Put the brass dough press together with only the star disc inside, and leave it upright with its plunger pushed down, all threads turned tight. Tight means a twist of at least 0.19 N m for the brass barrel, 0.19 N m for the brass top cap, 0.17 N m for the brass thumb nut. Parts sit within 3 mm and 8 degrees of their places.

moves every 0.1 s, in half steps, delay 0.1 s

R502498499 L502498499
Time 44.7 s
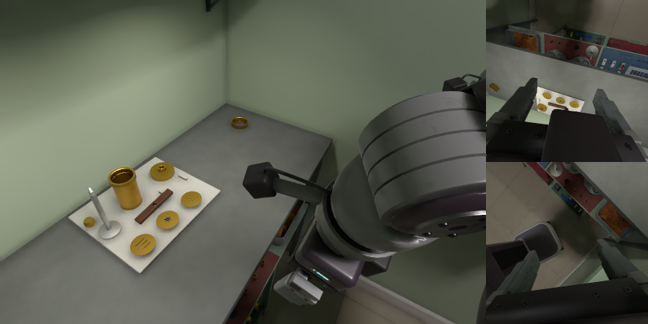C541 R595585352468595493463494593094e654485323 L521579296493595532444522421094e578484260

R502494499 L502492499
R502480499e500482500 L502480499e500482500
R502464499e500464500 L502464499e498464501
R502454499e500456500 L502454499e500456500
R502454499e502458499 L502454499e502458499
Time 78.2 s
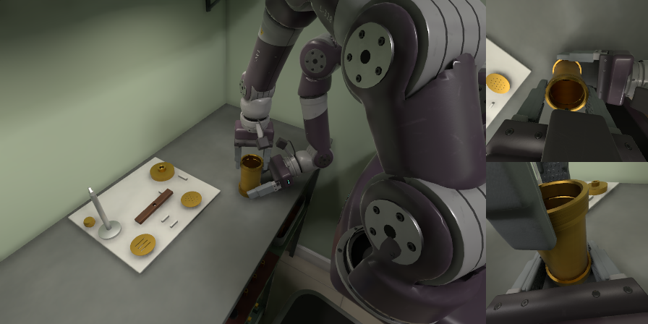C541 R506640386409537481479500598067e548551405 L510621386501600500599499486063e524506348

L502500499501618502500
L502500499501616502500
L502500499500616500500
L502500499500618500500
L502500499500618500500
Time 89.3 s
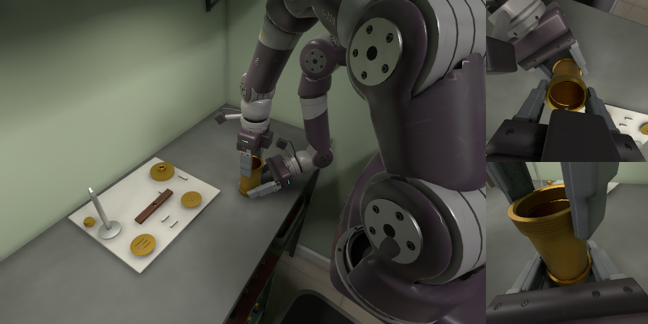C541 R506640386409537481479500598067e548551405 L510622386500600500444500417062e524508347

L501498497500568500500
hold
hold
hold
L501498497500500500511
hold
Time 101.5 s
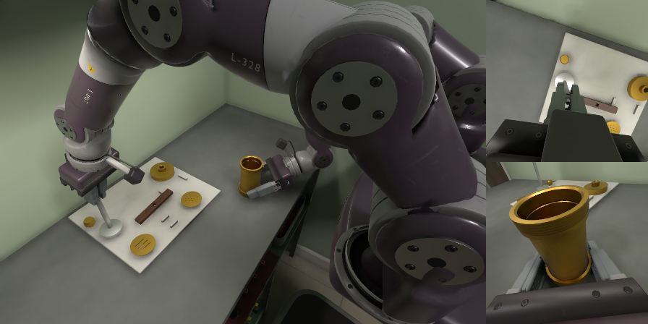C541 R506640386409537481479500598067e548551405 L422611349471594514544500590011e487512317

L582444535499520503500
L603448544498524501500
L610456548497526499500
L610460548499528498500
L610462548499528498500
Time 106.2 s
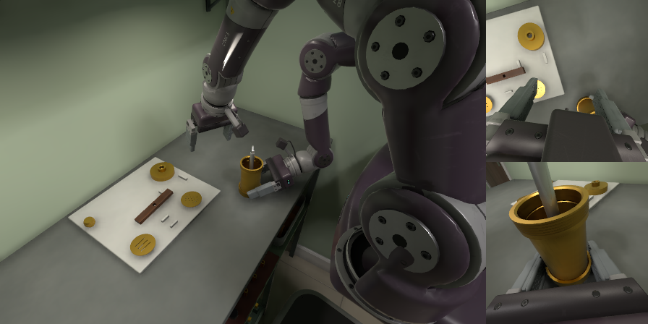C541 R506640386409537481479500598067e548551405 L478607393482594528586501552094e515502336

L401562514503480503500
L405558512503484501500
L417552510503486501500
L437538507503488503500
L459524504501492504500
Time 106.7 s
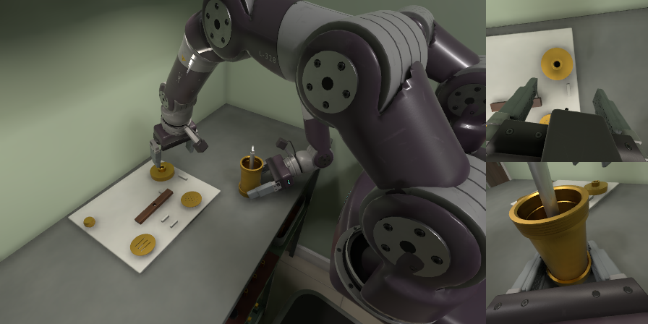C541 R506640386409537481479500598067e548551405 L453623397478594526576500565094e499522342

L479510501
L494502500501498502500
hold
hold
L493518505
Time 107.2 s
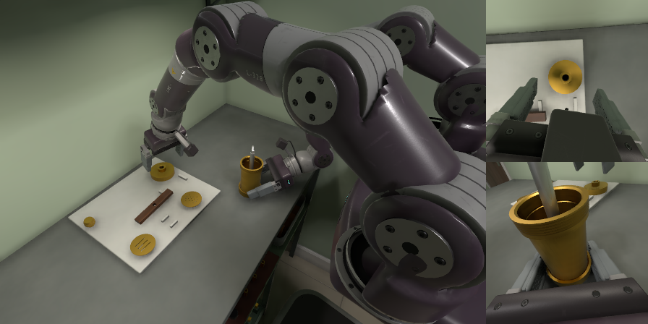C541 R506640386409537481479500598067e548551405 L447626398476594526574500568094e496527343

L485538512502500499500
L484546514
L487544511
L493536509
L497528503
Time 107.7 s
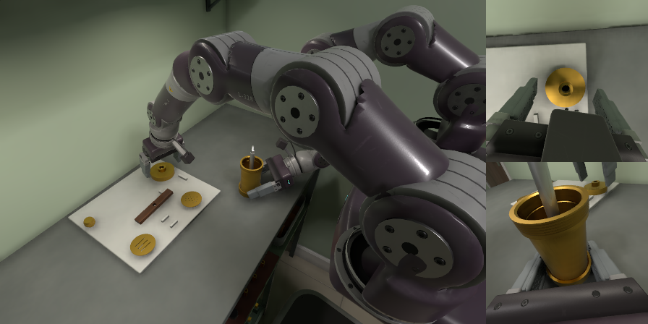C541 R506640386409537481479500598067e548551405 L443636400477594526574500568094e494538345

L500514500
L502504499
hold
L502498499501500502460
L501498497501500502460
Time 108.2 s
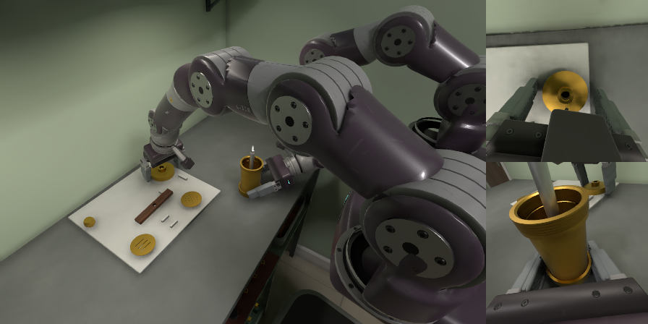C541 R506640386409537481479500598067e548551404 L443640401476594526574500568094e493543345

L499498498500500500460
L499498498500500500490
L502498499500500500490
L502498499502500499490
hold
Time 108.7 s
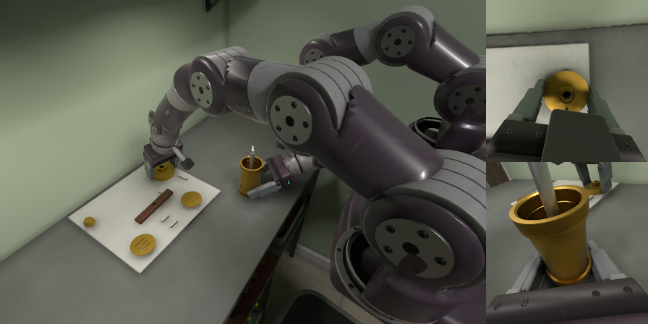C541 R506640386409537481479500598067e548551405 L443640401476593526574500568071e493543345

L501498497500500500500
hold
hold
L502498499
hold
hold
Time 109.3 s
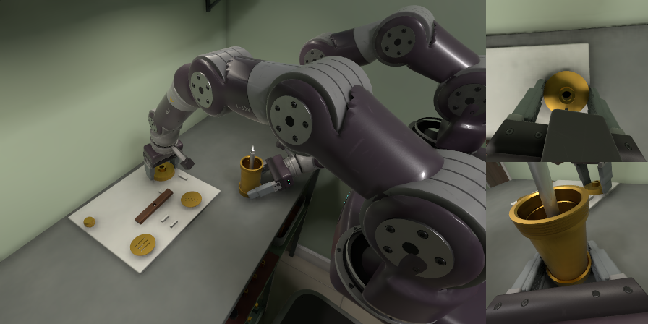C541 R506640386409537481479500598067e548551405 L443640401476593526574500568071e493543345

L506478498
L516454497500502500500
L537432491500508500500
L562422484500512500500
L579416483498514501500
L587418482497514499500
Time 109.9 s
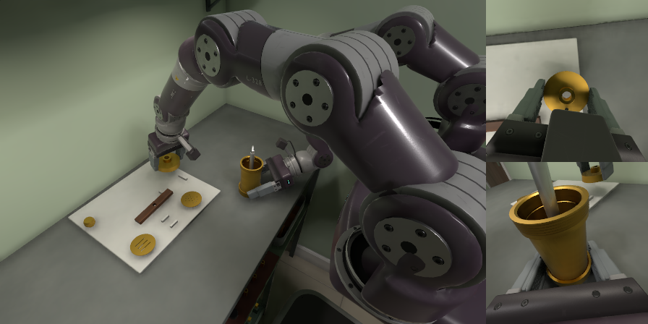C541 R506640386409537481479500598067e548551404 L450627399476593528577500564071e498527343

L591424481497516499500
L595426479497516499500
L599432480497518499500
L603438479497518499500
L607448477499518498500
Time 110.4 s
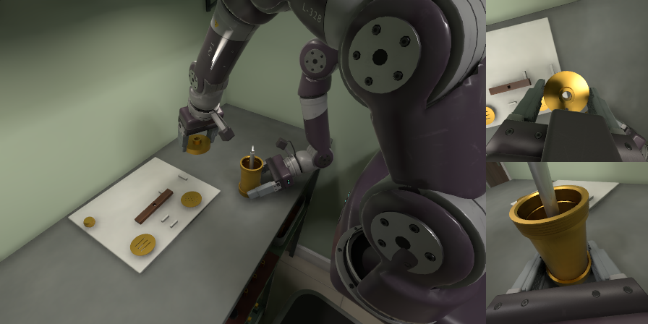C541 R506640386409537481479500598067e548551404 L475607394480593530585502552071e513503337

L610460476499518496500
L609476478499518496500
L599490480501516497500
L575498484501512497500
L553502488501508496500
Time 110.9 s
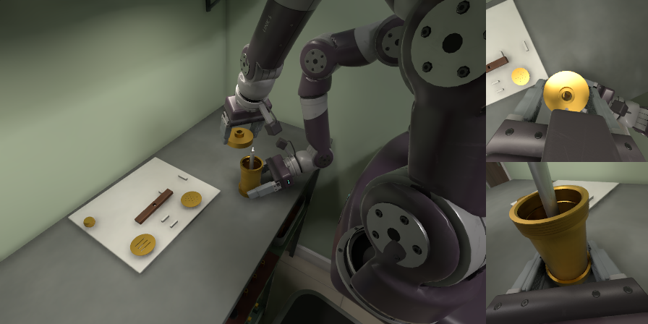C541 R506640386409537481479500598067e548551404 L503598389485593533593501538071e529491329

L528502494
L510500499500502500500
L503498497
hold
L501500497
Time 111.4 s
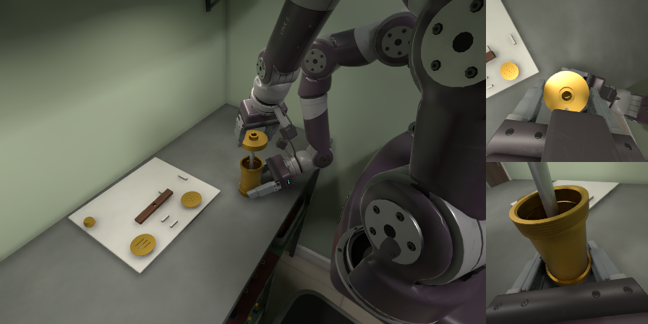C541 R506640386409537481479500598067e548551405 L510599387488593534594500534071e531490328

L501516497e495506515
L503530497
L503536497
L503538497
L501538497
